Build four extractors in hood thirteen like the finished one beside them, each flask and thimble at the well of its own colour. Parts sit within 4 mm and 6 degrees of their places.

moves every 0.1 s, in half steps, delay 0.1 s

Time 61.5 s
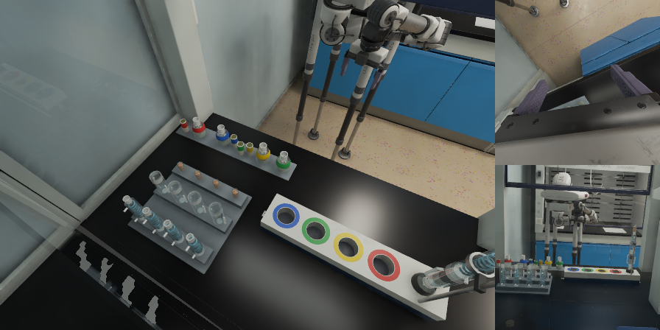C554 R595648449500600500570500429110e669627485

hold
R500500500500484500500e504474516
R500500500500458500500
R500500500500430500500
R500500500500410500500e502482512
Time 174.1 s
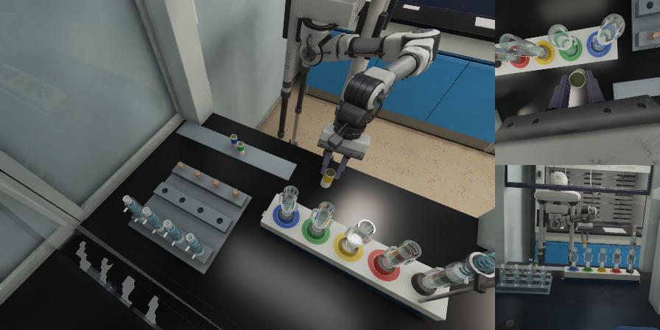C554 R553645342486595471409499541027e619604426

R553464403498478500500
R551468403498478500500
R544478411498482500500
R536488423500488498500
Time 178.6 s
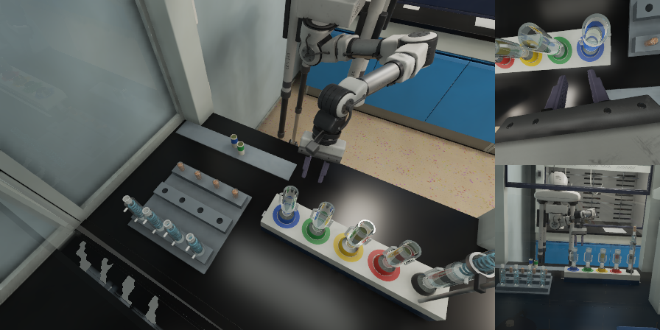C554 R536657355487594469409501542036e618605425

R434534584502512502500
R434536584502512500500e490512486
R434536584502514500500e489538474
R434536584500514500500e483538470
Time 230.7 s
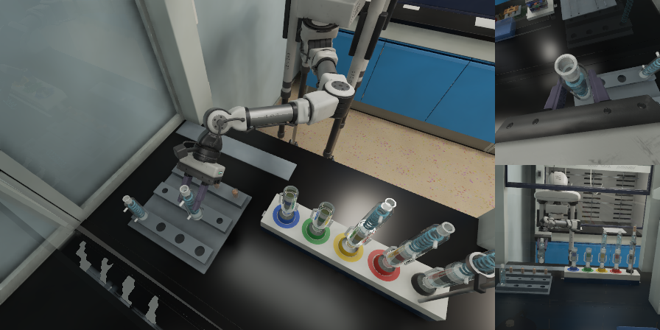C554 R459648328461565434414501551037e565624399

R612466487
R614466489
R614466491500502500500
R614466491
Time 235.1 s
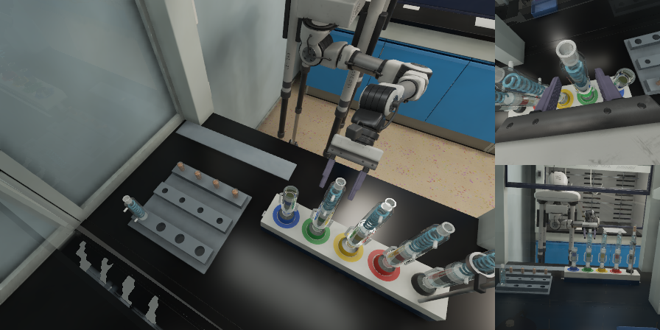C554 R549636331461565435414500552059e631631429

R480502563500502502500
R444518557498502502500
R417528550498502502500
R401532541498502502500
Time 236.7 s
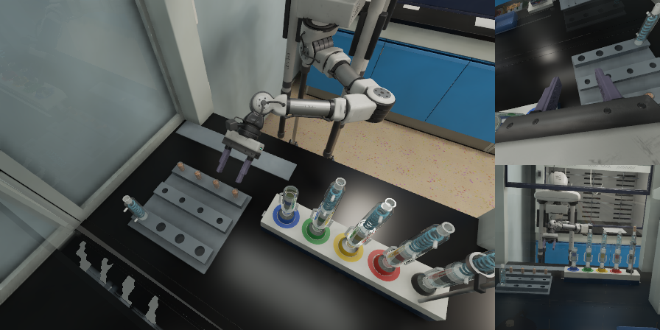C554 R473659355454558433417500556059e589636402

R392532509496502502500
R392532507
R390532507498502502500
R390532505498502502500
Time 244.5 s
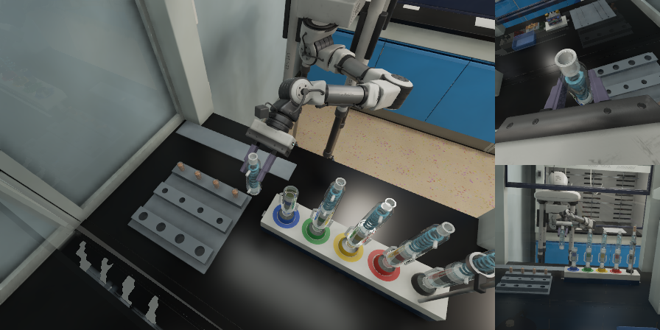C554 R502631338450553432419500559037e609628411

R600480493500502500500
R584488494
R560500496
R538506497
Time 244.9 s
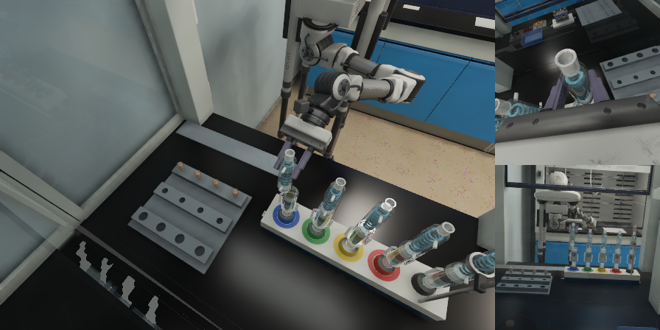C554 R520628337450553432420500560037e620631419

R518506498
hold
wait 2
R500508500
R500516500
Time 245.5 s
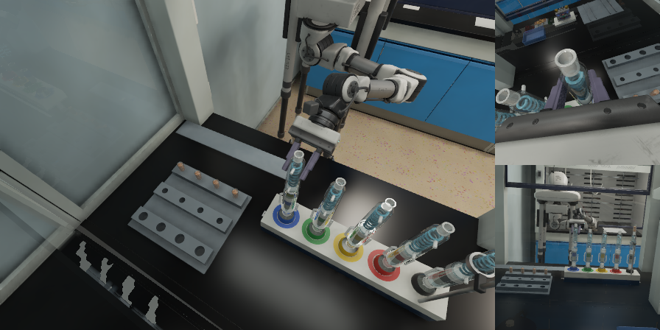C554 R521629337450553432420500560037e622632420

R500522500
R500524500502500500500
R500524500
R500524500
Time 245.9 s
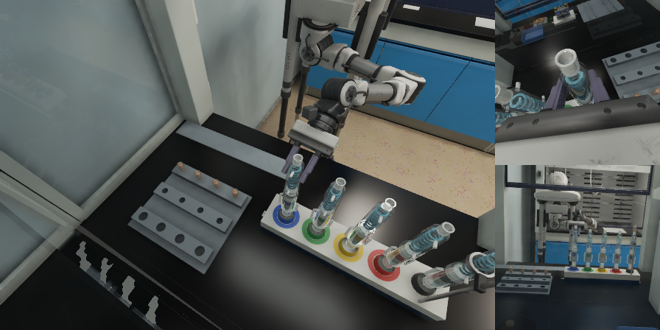C554 R521633337450554432420500560037e622635421

R500520502
R500516502
R500510500
R500504500
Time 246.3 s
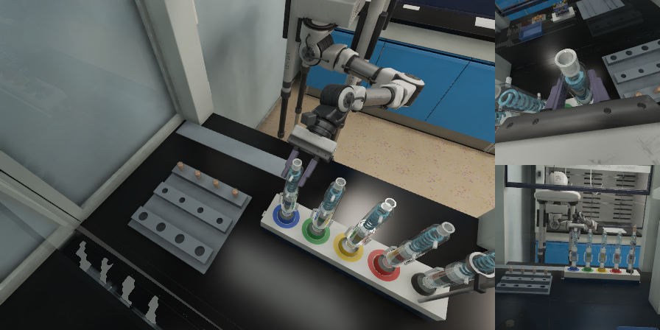C554 R521637337450554432420500560037e623637421

hold
hold
R500502500500500500523
hold
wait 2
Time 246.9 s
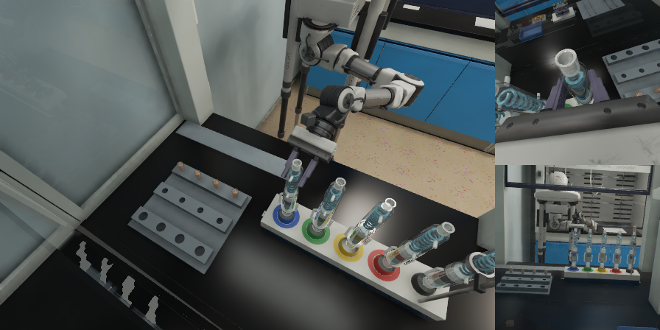C554 R521638337450554432420500560057e623637421

hold
hold
hold
hold
hold
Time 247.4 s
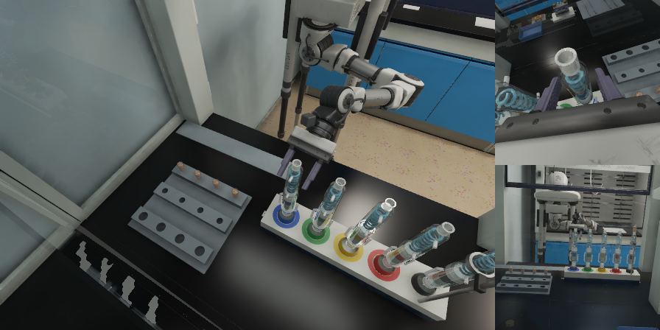C554 R521638337450554432420500560060e623637421

R502498502
R508496510
R515494522
R527490539
R535490551e537496537
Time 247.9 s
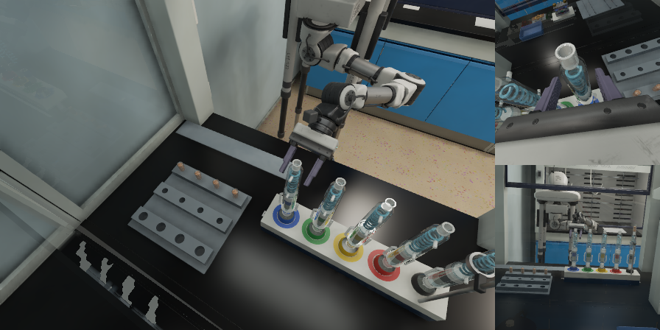C554 R524636341450554432420500560060e626637424

R520506557502498500500
R498530556504494498486
R471560553506490496500
R453576551508488494500
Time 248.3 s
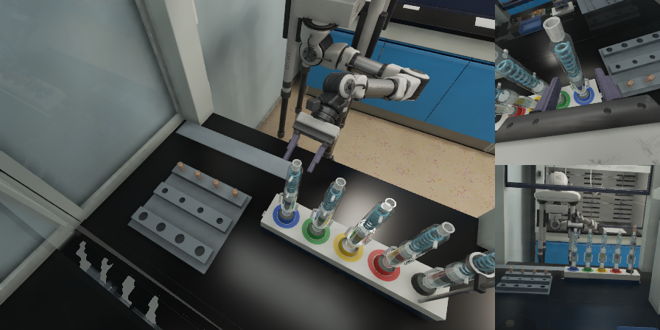C554 R525641352453555431417500556052e630638428

R439586548510488494500
R435586544510488494500
R431586540510486494500
R429586538510486494500
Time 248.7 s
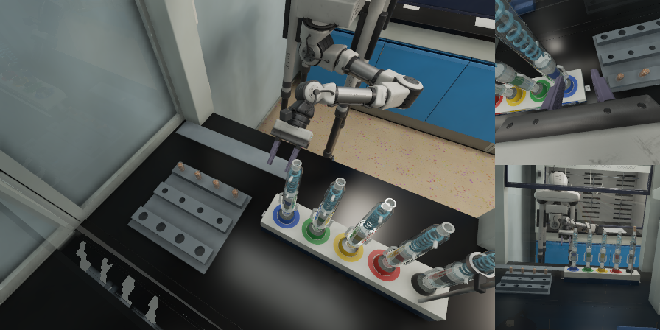C554 R512659362461562431413499549046e621641420

R427584536510488494500
R427584534510488494500
R427584532508488494500
R425584530508488496500
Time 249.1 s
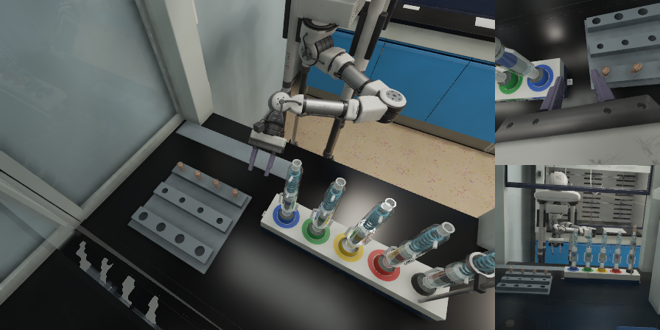C554 R497676369470568433409500541046e605647409

R429578526508490496500e415530466
R437570520506494498500e425528476
R456552511e448522487
R472536503502498500500e468518493
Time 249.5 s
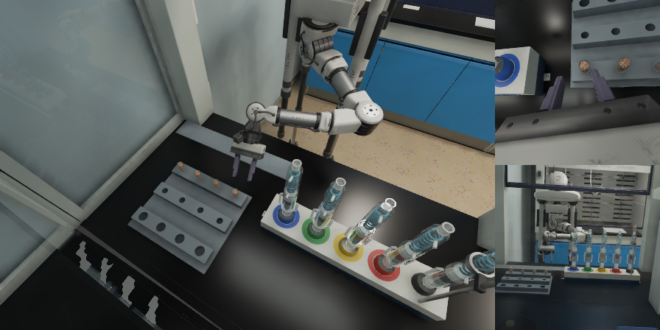C554 R485690373475571434407500536046e589653404

R486516500e484504496
Re496500498
hold
hold
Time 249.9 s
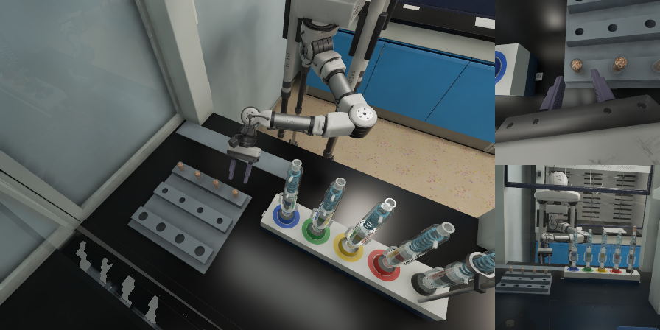C554 R483693373475571434406500535046e587653403

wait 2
R498506494
R496514486
R491526476
R489534468
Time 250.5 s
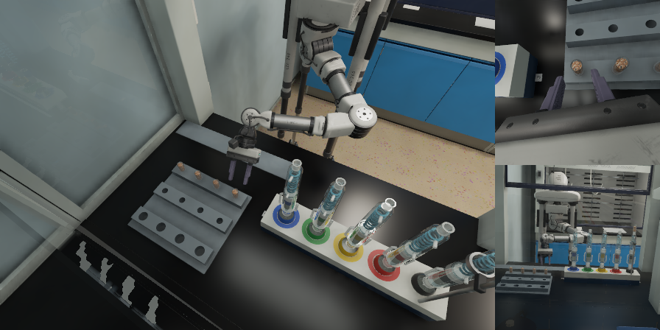C554 R482694372475571434406500535046e587654403

R487538468
R489534470
R491524476
R494516484
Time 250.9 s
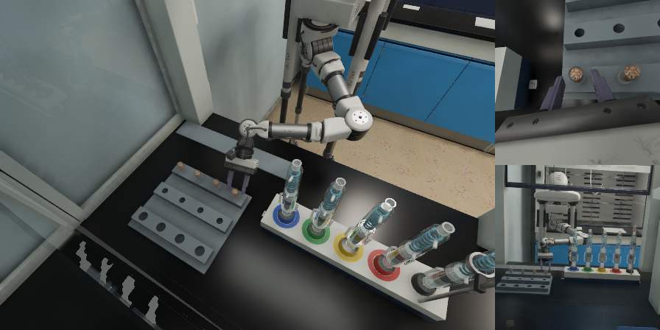C554 R480702365475571434406500535046e585657403

R498510492
hold
hold
R500500500500500500475
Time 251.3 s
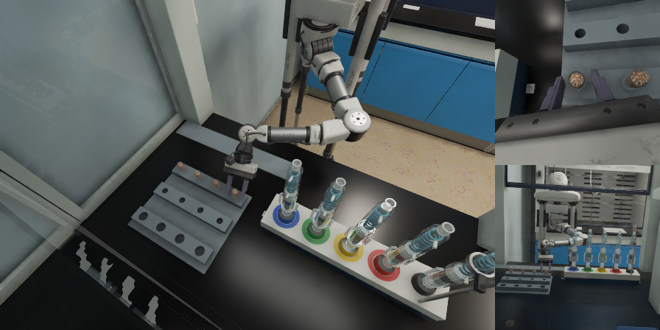C554 R479703364475571434406500535046e584658403

hold
hold
hold
hold
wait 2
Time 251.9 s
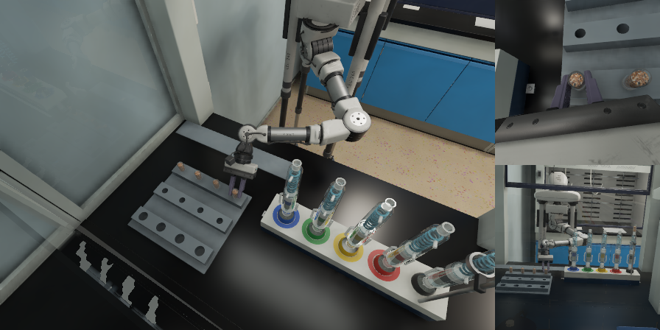C554 R479703364475571434406500535024e584658403

R500500500500500500496
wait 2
R500486500
R500470500
R500448500
R500432500
R500414494
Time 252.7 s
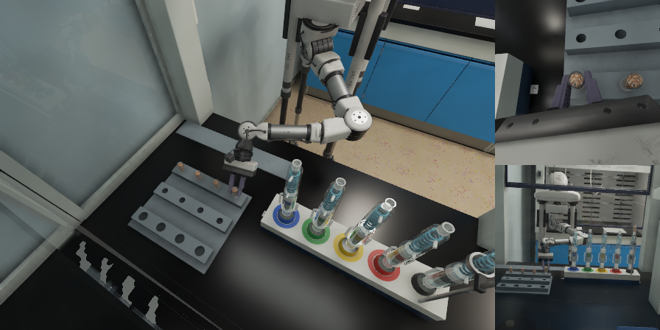C554 R479696364475571434406500535024e584654402

R502402488
R505392478e500438492
R511390472
R515390464
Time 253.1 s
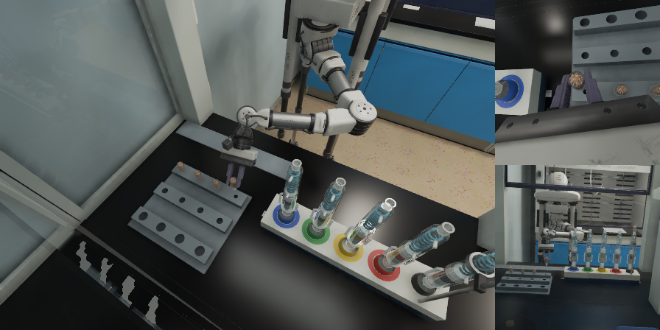C554 R480676360475571434406500535024e585642401

R521392459
R527396455
R533400451
R541404447
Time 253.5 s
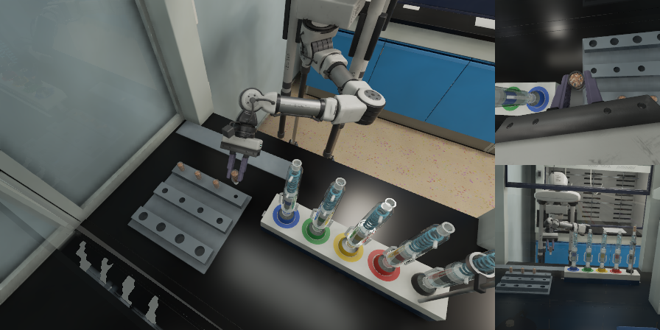C554 R486652350475572435406500535024e587632401

R547408445
R554412443
R560418442
R568426442
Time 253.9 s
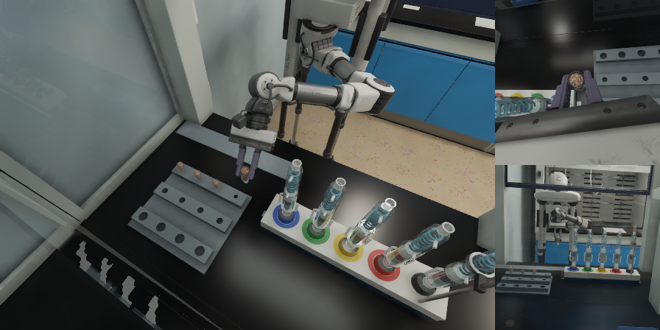C554 R495636340475572435406500535024e591624404

R572430442498502500500
R578436442
R584440442
R590448444
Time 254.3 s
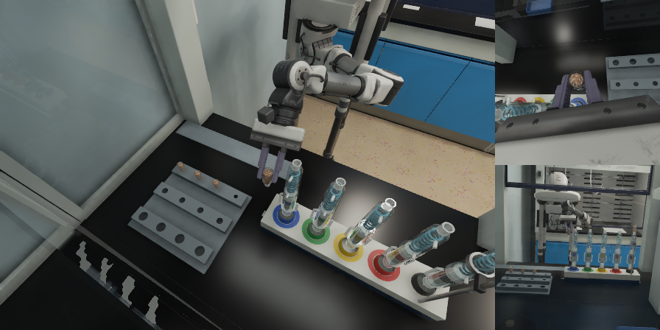C554 R510622328475571435407501536024e596619406

R592454444
R595458447500500500500
R599464451
R601470453
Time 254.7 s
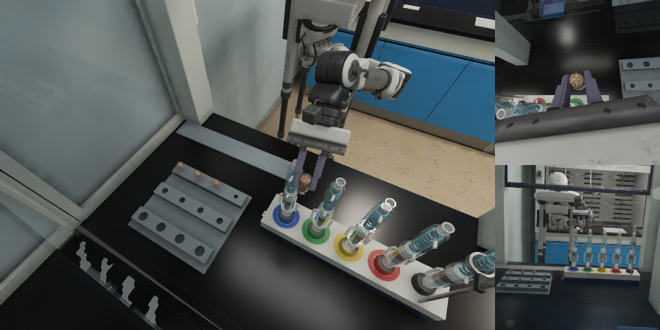C554 R529613317475572435407500536024e600616409

R605474455
R605478457
R609482461
R609486463
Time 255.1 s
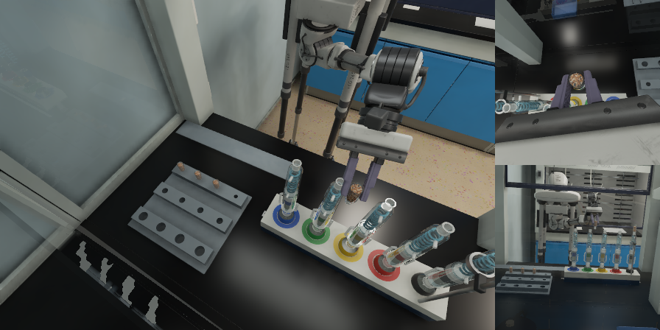C554 R550608307475572435407500537024e604614411

R611490467
R611494469
R613500471
R601506475
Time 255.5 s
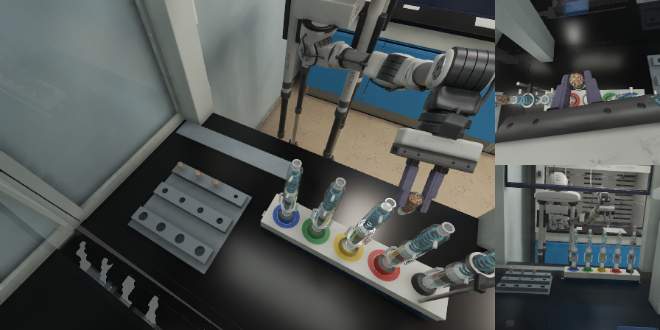C554 R573606301475572435407500537024e605612413

R587510480
R560512486
R538512489
R518510494
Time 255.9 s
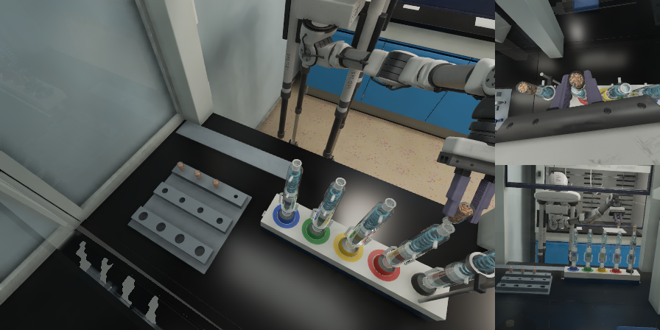C554 R589608297474572435407500537024e605611413

hold
hold
hold
R498508500
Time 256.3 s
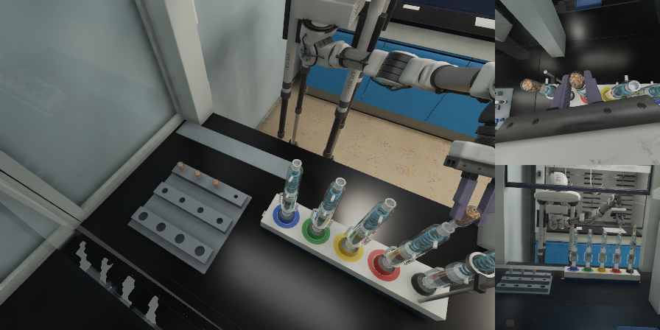C554 R590609296475572435407500536024e605612413

R498518500
R500528500
R500528500
R500526500
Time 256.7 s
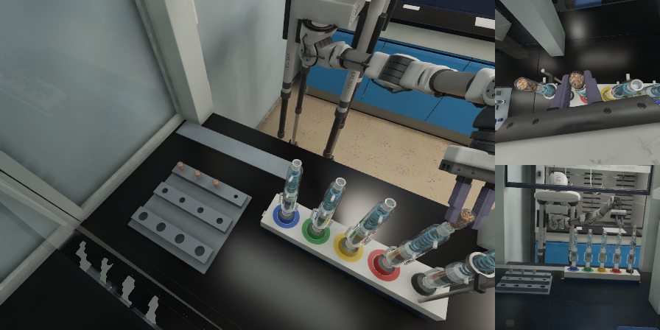C554 R590614296475572435407500536024e608616413

R500520500
R500512500
R500504502
R500500502
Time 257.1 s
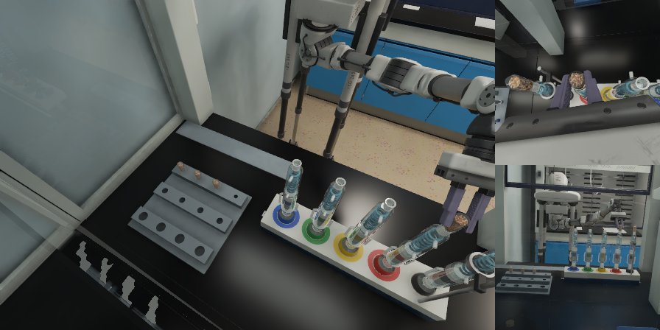C554 R590616296475572435407500536024e609618414

hold
R500500500502500500522
hold
hold
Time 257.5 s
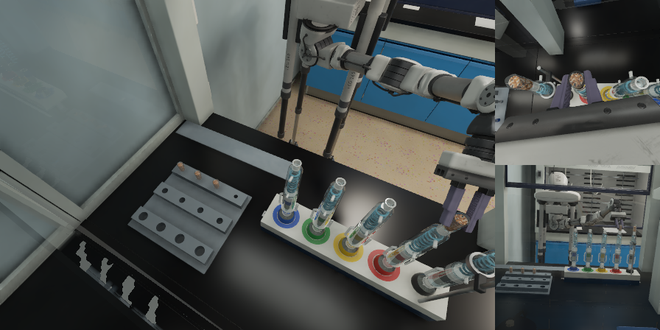C554 R590616297475572435407500536024e609617414

hold
hold
hold
hold
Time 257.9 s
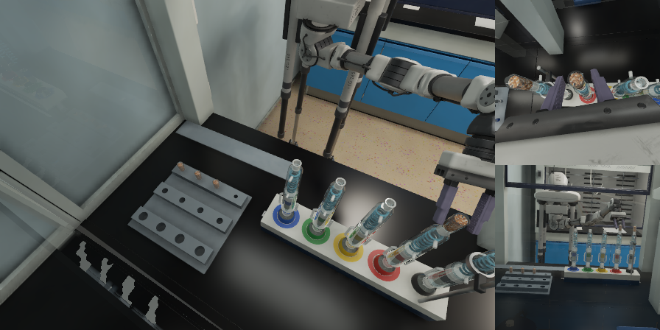C554 R590617297475572435407500536046e609617414

hold
R504496510
R509492522
R517486540
R517484550e547518529
R498498556
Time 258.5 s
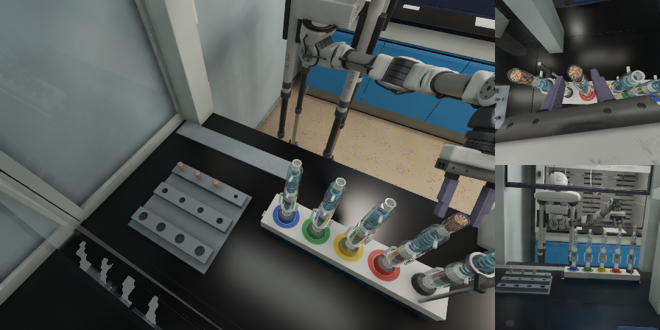C554 R592614302475572435407500536046e616619418

R475518553500502500500
R448540557
R432550558500502500500
R422556560500504500500
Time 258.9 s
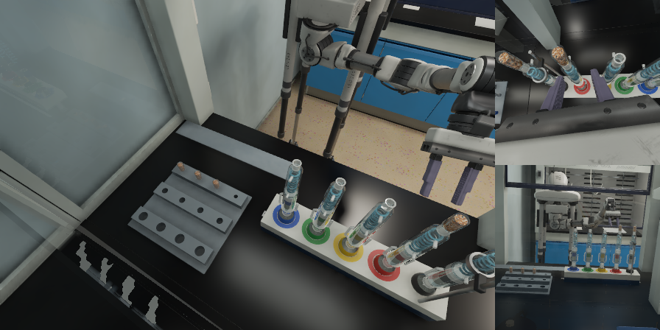C554 R584620315475571435407501537046e625628424

R420556558
R418558558502504500500
R416556558502504502500
R416554556502504502500
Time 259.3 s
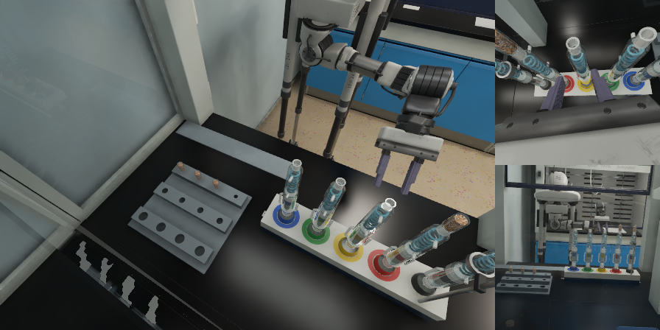C554 R570630326473571435408501539046e629636427

R416554556500504500500e498540500
R416554556500504500500
R414552556500504500500
R415554554502504500500
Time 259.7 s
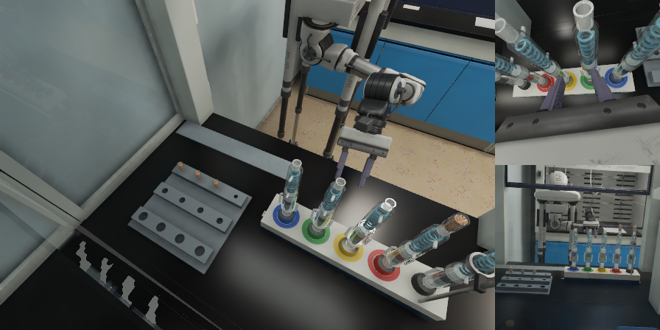C554 R550642339471571436409500541046e628644427

R415552554502504500500
R415552554500504500500
R415552554500504500500
R415550552500504500500
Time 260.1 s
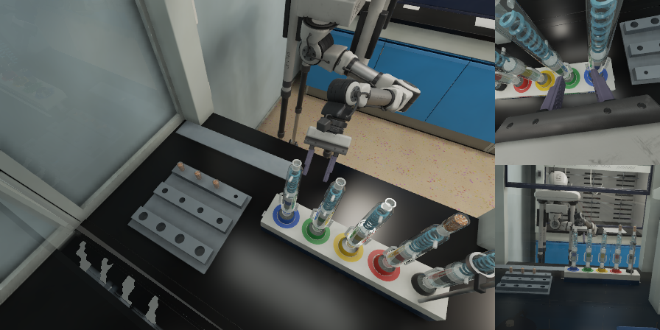C554 R535651349470571436410500543046e624648424

R413550552500504500500
R413550550500504500500
R411552550502504500500
R411552550502504500500
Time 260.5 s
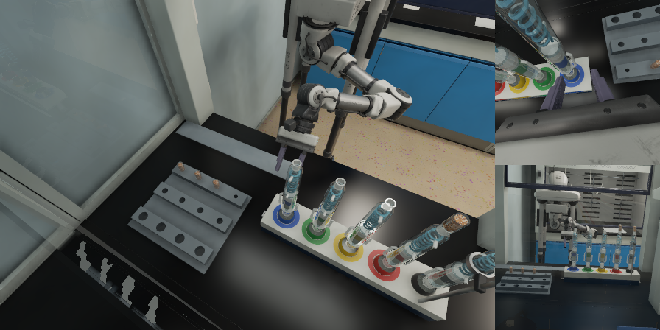C554 R515663361468571437411500546046e616652417

R411552550500504500500
R411550548500504500500
R411550546500504500500
R409552546500504500500
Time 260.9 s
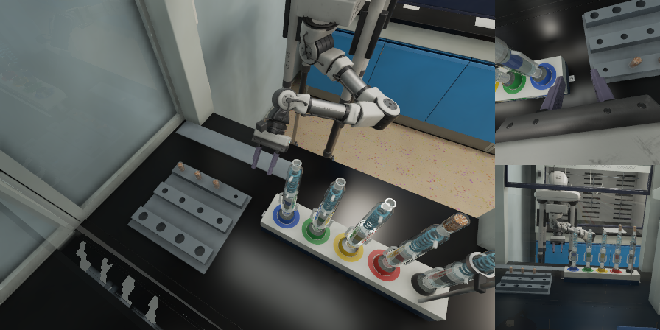C554 R497673371466571438412500548046e603656410

R409552544500504500500
R409552542500504500500
R411552540500504502500
R417552534
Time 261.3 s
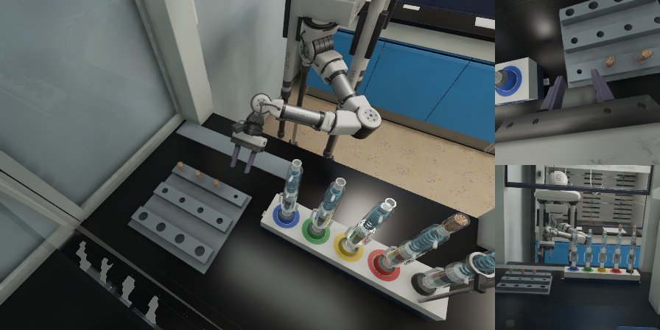C554 R480682379465571439413500550046e587660405

R425548526500502500500
R446538515
R468526505
R488512500
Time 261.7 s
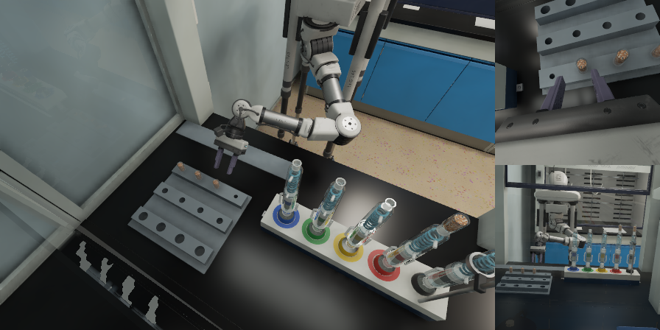C554 R467692384464571439414500551046e575664404

R496504500
hold
hold
R496506494
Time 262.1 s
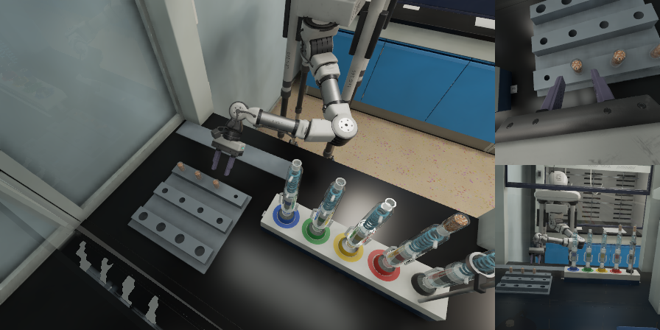C554 R466693383464571440414500551046e575664404

R492514488
R487526478
R485534472
R483534470
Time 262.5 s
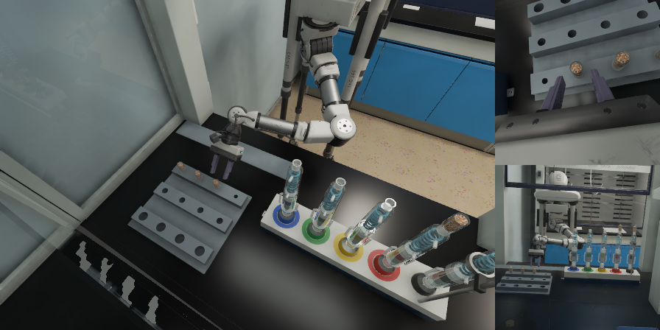C554 R463698379464571440414500551046e574666404

R483532472
R487526478
R490518486
R496508492
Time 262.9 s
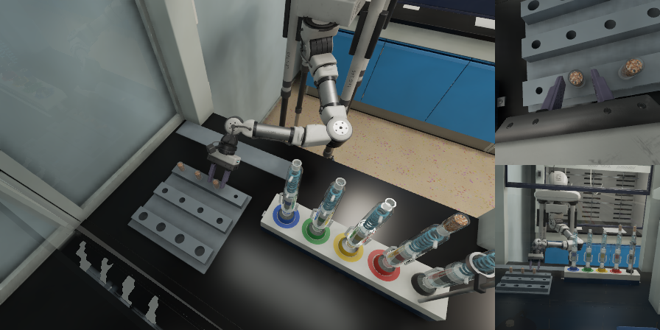C554 R461703375464571440414500551046e572668404

hold
hold
R500500500500500500476
hold
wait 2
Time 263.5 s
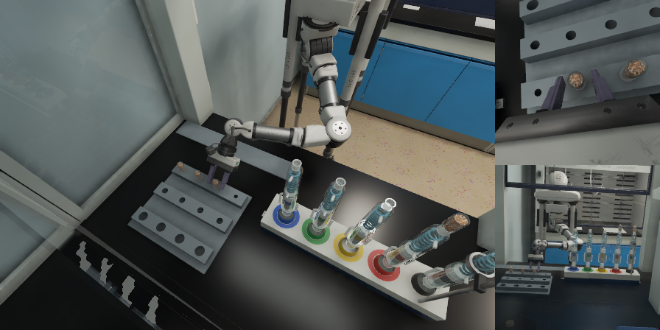C554 R460703375464571440414500551043e572668404

hold
hold
R500500500500500500496
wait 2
R500486500
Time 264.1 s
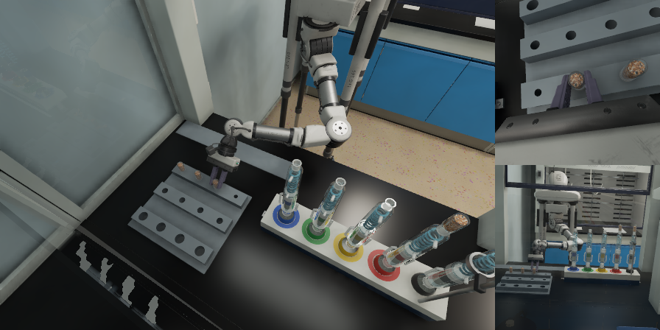C554 R460703375464571440414500551024e572668404

R500470500
R500448500e498468486
R502432498
R506414490
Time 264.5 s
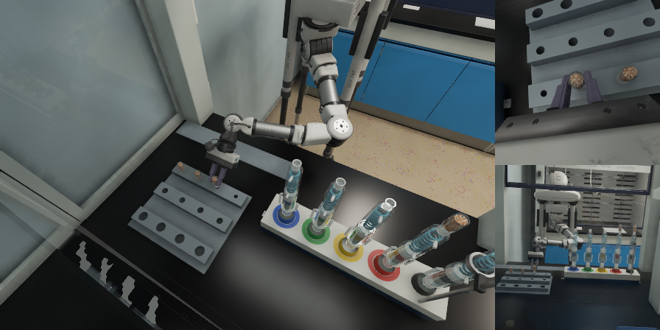C554 R461694374464571440414500551024e571662402

R510404482
R517400470
R525398459
R533400451
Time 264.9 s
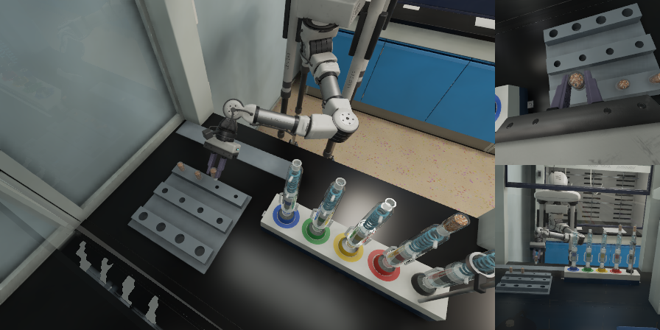C554 R464674369464571440414500551024e573652400

R537402447
R541404445
R547408445
R554412443
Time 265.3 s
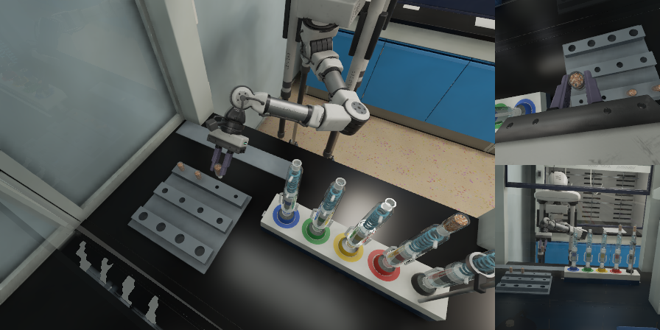C554 R474652356464571440414500551024e578642400

R556416441
R560418442
R564422442
R570426442
